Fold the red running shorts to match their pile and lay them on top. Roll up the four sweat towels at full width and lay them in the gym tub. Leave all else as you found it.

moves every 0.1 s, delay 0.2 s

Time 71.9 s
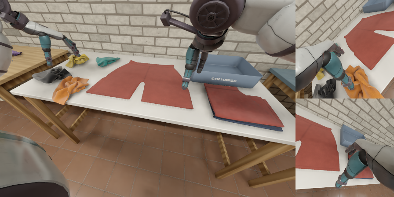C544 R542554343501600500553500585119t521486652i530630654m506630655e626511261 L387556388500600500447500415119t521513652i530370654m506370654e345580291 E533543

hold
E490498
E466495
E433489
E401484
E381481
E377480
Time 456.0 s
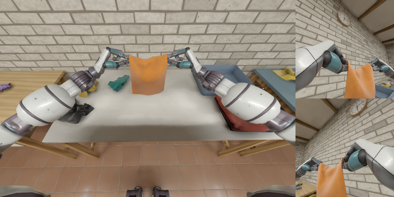C552 R525579381407525527497421561000t519550654i526566655m509556580e651595267 L470578380589528535499580440000t517454655i526436655m509445581e351599258 E500552

R500499501473504503500 L499498501473496497500
R500499501473504503500 L500499502473496497500
R500499501473504503500 L500499502474496497500
R501499502473504503500 L500499502474496497500
R500499502473504502500 L499500502473496498500
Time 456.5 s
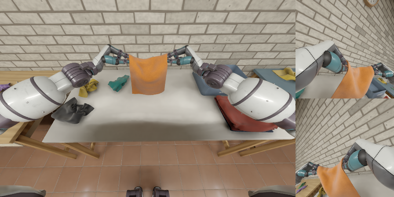C552 R525578381407531519506460592000t519550654i526566655m509556580e654588267 L470578380590536525510540409000t517454655i526436655m509445581e346586261 E500552

R501499502473504502500 L499499502473497498500e497474514
R501499502474504503500 L500499502473497497500
R501500501476503503500 L500500502475497497500
R500501500484502501500 L500501501484498499500
hold
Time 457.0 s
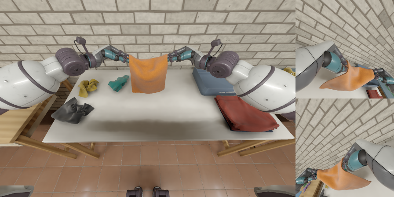C552 R526578382406532508514515598000t519550654i526566655m509556580e655581274 L470578381592537512518486403000t517454655i526436655m509445581e344574269 E500552

hold
R500499500
hold
L500500500
R500500501
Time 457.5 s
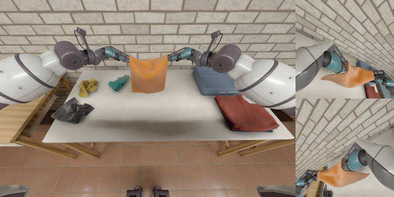C552 R526578382406533506515524596000t519550654i526566655m509556580e655580275 L470578381592538509519477405000t517454655i526436655m509445581e344573270 E500552

R500500501
R500500501
hold
hold
hold
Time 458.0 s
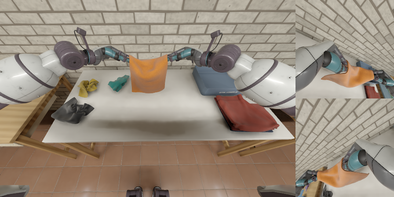C552 R526578382406533507515524596000t519550654i526566655m509556580e654580275 L470578380592538509519477405000t517454655i526436655m509445581e344573270 E500552

hold
hold
hold
hold
hold
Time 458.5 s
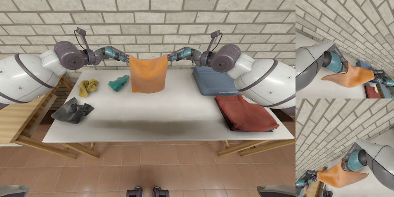C552 R526578382406533507515524596000t519550654i526566655m509556580e654580275 L470578380592538509519477405000t517454655i526436655m509445581e344573270 E500552

hold
hold
hold
R500501501488501502500 L500501501488499499500
R501502502477503503500 L499502503476497497500
R501504504473503503500 L499504505472496496500
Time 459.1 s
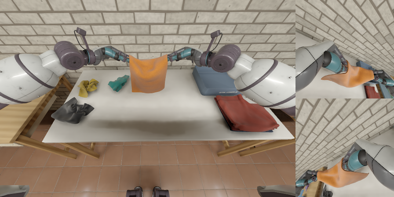C552 R526578382406533507515524596000t519550654i526566655m509556580e654580275 L470578380592538509519477405000t517454655i526436655m509445581e344573270 E500552

R501507505472504503500 L499508506472496497500e509495519
R500508505472504504500 L500509506472496497500e510495520
R500508506472504504500 L500508506473496496500
R500510507472504504500 L500511507473496496500
R500512507473504503500e488498520 L499512508473496496500
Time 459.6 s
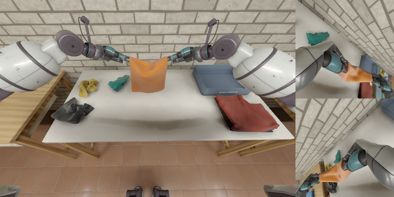C552 R526581383404528498518566573000t519550654i526567655m509556580e650579283 L469581382595532499521434428000t516454654i526436655m509445581e348571279 E500552

R500514507473504503500e488498519 L499513508473495497500
R500514508473504504500 L500515507473495497500
R500515507473504504500 L500515507473495496500
R500516507474505503500 L500516508473495496500
R500516507474505503500 L500516508474495497500
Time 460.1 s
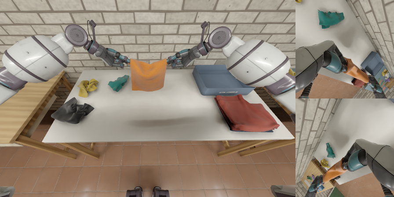C552 R526587387402518494516594529000t519550654i526567655m509556580e643579293 L469587385598520495518406472000t516454654i526436655m509445581e355572288 E500552

R500517507474505503500 L500517507475495497500
R500518507475504503500 L500518506475495497500e514504514
R500518506475504503500 L500519506475495497500
R500521507474505502500 L500521506475495498500
R500524507474505502500 L500525506474495498500
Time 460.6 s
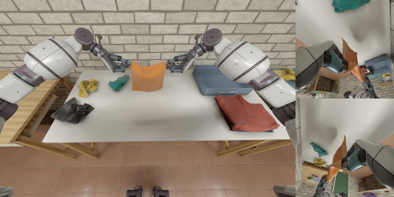C552 R525595390401510496511597479000t519550654i526567655m509556580e635582301 L469595389599510498510403521000t516454654i526436655m509445581e363576296 E500552

R499530507473505501500 L500530507473495499500
R500534508473505500500 L500534508472494500500
R500536508475505499500e479508513 L501536508475494502500
R499537506478504498500e480507512 L501537506478495503500
R499535503484503498500 L501534502484497503500
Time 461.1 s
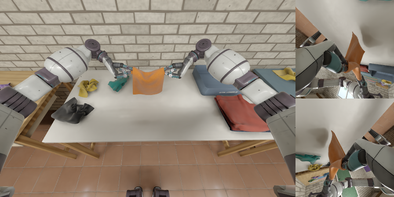C552 R526611395400508502504572431000t519550654i526567655m509556580e622588309 L469611394600507506501428570000t516454654i526437655m509445581e375583305 E500552

R500534499489502497500 L500534498489497504500
R500531493493502495500 L500530494494497505500
R499529487496502494500 L500529488496498507500e497503495
R499529482497502493500 L500529482496499507500e492502492
R501527480497501493500 L501528479497498507500
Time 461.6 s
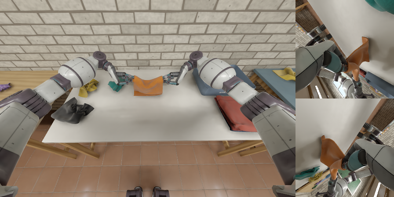C552 R525628395401515505504554416000t519550654i526567655m509556580e617592310 L469628394599514509500446584000t516454654i526437655m509445581e380588306 E500552

R501528477497501494500 L500528477497499507500
R499524477498501494500 L499523477498499506500
R500522476498501495500 L500521476498499505500
R500520475498500496500 L500521474498500504500
R500519473498500497500e512502486 L500518474498500503500
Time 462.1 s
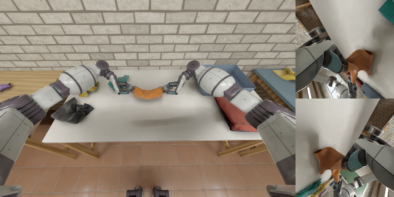C552 R525644384404526506508549413000t519550654i526567655m509556580e622596304 L469643383596526511504451587000t516454654i526437655m509445581e375590300 E500552

R500517472498500497500 L500518472498500504500
R500516470498500496500 L500517470498500504500
R500516468498500496500 L500516468498500503500
R500514468499500497500 L500514468499500503500
R500512468499500497500 L500512468499500503500
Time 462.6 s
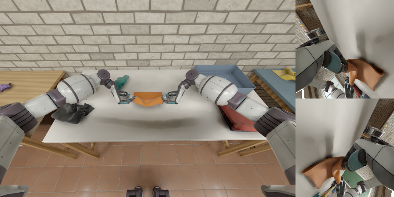C552 R526655370406533506510545411000t519550654i526567655m509556580e629598296 L470655368594533510506455589000t516454654i526437655m509445581e369593293 E500552

R500511468499500497500 L500511468499500503500e486497485
R501511468499500497500 L500510468499500503500e486496486
R500509468 L500509468e486497485
R500508469500499498500 L500508469500500502500
R500503481 L500504481
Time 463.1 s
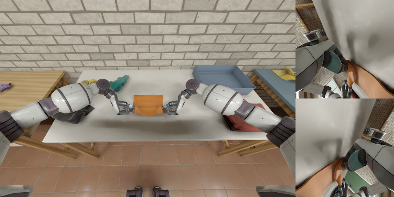C552 R526662351408539506512543411000t519550654i526567655m509556580e639599284 L470662349591539510508457590000t516454654i526437655m509445581e360592282 E500552

hold
R500501500499500500500 L500501500499501500500
hold
hold
hold
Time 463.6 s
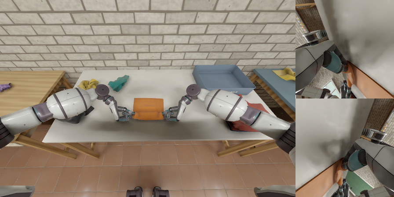C552 R526664344409541506513543411000t519550654i526567655m509556580e641598282 L470664343591541511509457590000t516454654i526437655m509445581e358592279 E500552

hold
hold
R500500500 L500500499
hold
hold
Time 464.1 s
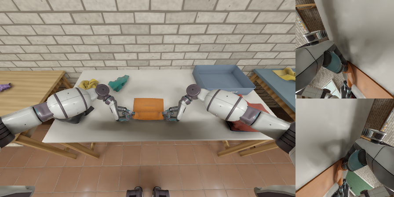C552 R526664344409541506513543411000t519550654i526566655m509556580e641598282 L470664343591541510509457590000t516454654i526437655m509445581e358592279 E500552

hold
Rt502509498i500492498m500500501 Lt506489497i500507498m500500501
Rt502504499i499497499m500499505 Lt506494498i499501499m500501505
Rt502498499i499503499m500500507 Lt506499499i499494501m500502509
Rt503496499i500505499m500500508 Lt506500499i499491501m500501510
Rt503495499m500500507 Lt507499499i498488501
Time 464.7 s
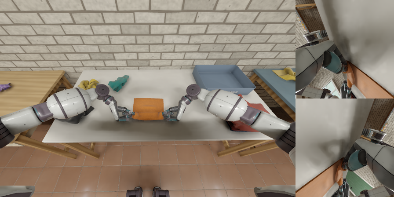C552 R526663344409541506513543411000t519549654i525566656m509555582e641598282 L470664342591541510509457590000t515454654i525437655m509445583e358592279 E500552

Rt503495500i499504500m500499506 Lt507499499i498487500
Rt504494501i499504501 Lt506500499i499489498
Ri499505501m500500501
Rt502499500i500502500 Lt501503501
Rt500503499i500498499m500500496 Lt499500501i500501501m500500499
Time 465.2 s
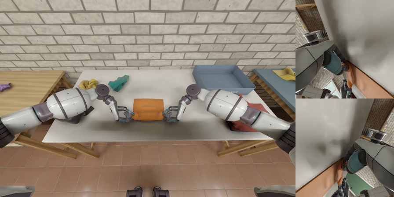C552 R526663344409541506513543411000t520547652i525569654m509554593e641598282 L470664342591541510509457590000t523452652i524429654m509446592e358592279 E500552

L499500500t498499500i500504501m500501496
R502499500m500500496 L497499500
R505499500m500500496 L495499500m500500496
R507499500m500500496 L494499500m500500496
R509499499m500500496 L492499500i500502499m500500496
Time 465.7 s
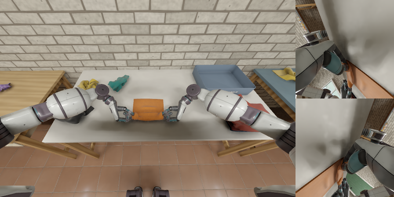C552 R527663344409541506513543411000t521548652i525569654m509554589e641598281 L469663342591541510509457590000t523452652i524430654m509447589e357591279 E500552

R510498500t501502500m500500496 L490498501m500500496
R512497500m500500496 L487497501t500498500m500500496
R514496500m500501497 L485496500m500499497
R515495500 L485495500m500499498
R515494500i500499500 L486494499m500499499
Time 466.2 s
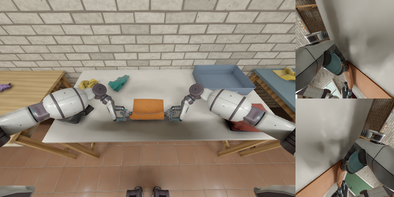C552 R532662344409541506513543411000t521549652i525568653m509555582e644596279 L464662342591541510509457590000t521451652i524430654m509446583e355589276 E500552

R513494500t499496502i499504502m500499512e507491497 L487494500m500499499
R510494500t500498501i500504501 L489495500
R506496500t500497501i500502501m500500508 L493497500
R503499500m500500502
Rm500500501
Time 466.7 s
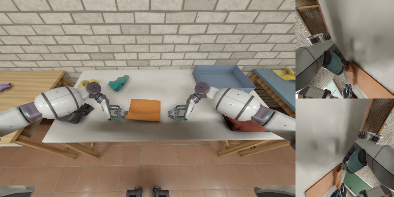C552 R539659344409541506513543411000t521547653i524571655m509554590e647592278 L458659342591541510509457590000t521451652i524429654m509445581e352587274 E500552

Rt500499500 L500499501
hold
L500500500
hold
L500501500
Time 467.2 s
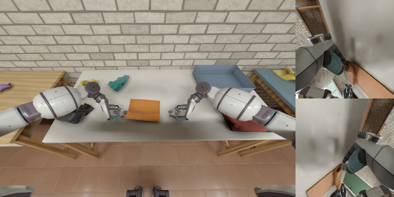C552 R539659344409541506513543411000t521545653i525571655m509554593e647592277 L457659342591541510509457590000t521451652i524429654m509445581e352586274 E500552

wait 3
L500504500i500502500m500500501
L501508500t501502500i500499500m500502504
L501509499t500507501i499496501m500501504
L501507500t500508501i499495501m500500509
L501504500t500508501i499495501
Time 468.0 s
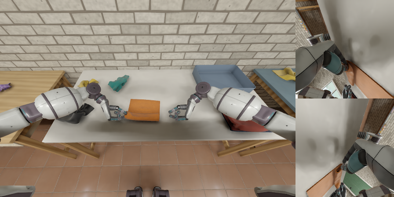C552 R539659344409541506513543411000t521545653i525571655m509554593e647592277 L458661342591541510509457590000t521452652i524429654m509446583e352587274 E500552

L501502500t500508501i499494501m500500506
Li499493501m500500503
Lt500507502i499493502
Lt500508502i499492502
Lt499508502
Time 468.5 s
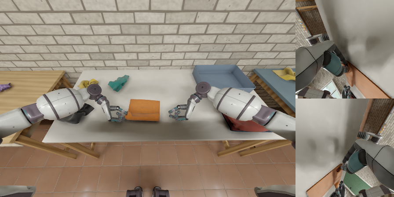C552 R539659344409541506513543411000t521545653i525571655m509554593e647592277 L458663342591541510509457590000t522456652i524428654m509446592e353588274 E500552

Lt499507501i499493501
Li499495501
hold
L500499501t499504501
hold
Lt499503501
Li499497501
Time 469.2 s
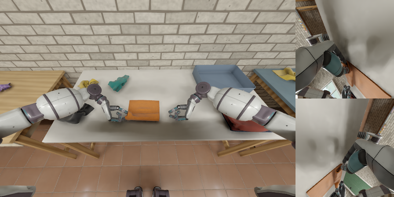C552 R539659344409541506513543411000t521545653i525571655m509554593e647592277 L458663342591541510509457590006t521461653i523423655m509446593e353588274 E500552

hold
L498500500
L497501499t500503500i499498500
L495501499
L493500500
L491498500t500502501
L490498500
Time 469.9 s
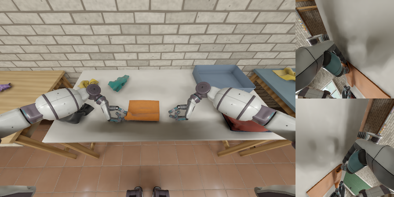C552 R539659344409541506513543411000t521545653i525571655m509554593e647592277 L456663342591541510509457590005t521460653i524424655m509446593e353588274 E500552

L489497500i500498501
L488496500
L487496500t501502500
L487495500i500499500
L488495500
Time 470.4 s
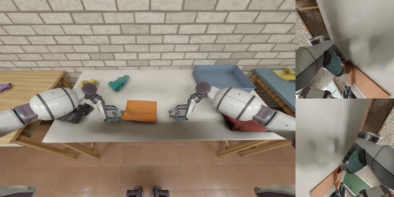C552 R539659344409541506513543411000t521545653i525571655m509554593e647592277 L450661342591541510509457590005t521460654i524424656m509446593e350586271 E500552

L491496500t500502500i499499500
L495498500t500501500
hold
hold
Lt499501501
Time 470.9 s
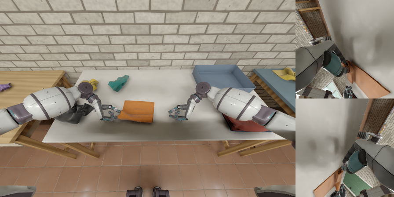C552 R539659344409541506513543411000t521545653i525571655m509554593e647592277 L446659342591541510509457590005t522460653i524424655m509446593e348584269 E500552

hold
L501502500t499498500i500503500
L501505500t500497499i501505499
L501509500t500493498i501508498m500500496
L502510500t501494498i501507498
L502508500m500500496
Lm500500496
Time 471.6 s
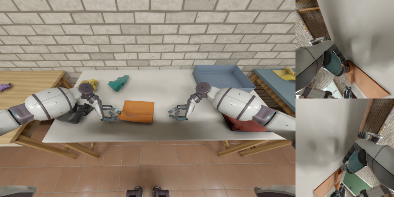C552 R539659344409541506513543411000t521545653i525571655m509554593e647592277 L446662342591541510509457590000t521455652i525431654m509446590e349586270 E500552

Lt500498500m500500496
Lm500500496
Lm500500496
L500501500t500497499m500500496
Lm500499497
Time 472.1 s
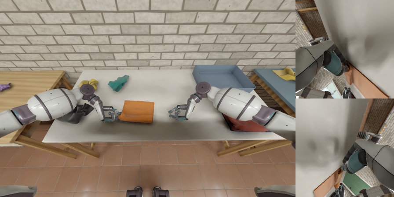C552 R539659344409541506513543411000t521545653i525571655m509554593e647592277 L447663342591541510509457590000t522454652i525432654m509445585e350586270 E500552

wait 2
Lt500498500m500500501
Lt500500501i500499500m500502504
Lt500503501i500496501m500503507
Li499495501m500500506
Lt500503500m500500504
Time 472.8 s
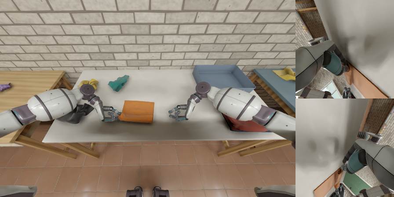C552 R539659344409541506513543411000t521545653i525571655m509554593e647592277 L447664342591541510509457590000t522454653i525431654m509445582e350586270 E500552

Lm500501504
Li500498501m500500503
Lt500502501m500500503
Lm500499502
Lm500499502
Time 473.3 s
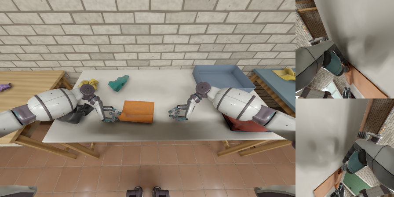C552 R539659344409541506513543411000t521545653i525571655m509554593e647592277 L447664342591541510509457590000t522456653i524427655m509447591e350586270 E500552

L498500500
L496500500i499498500
L493500500
L491500500
L490500500e497494499
L490499500
